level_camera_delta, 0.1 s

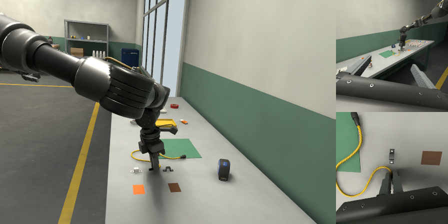R -9 445 762, 18 98 9, 46 0 -89, 8. L -595 213 1169, 90 7 -42, -42 35 -84, 110. Camera 468, 3 29 96, 100 -9 0

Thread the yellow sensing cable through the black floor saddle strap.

R499499514500480500492 L500500500
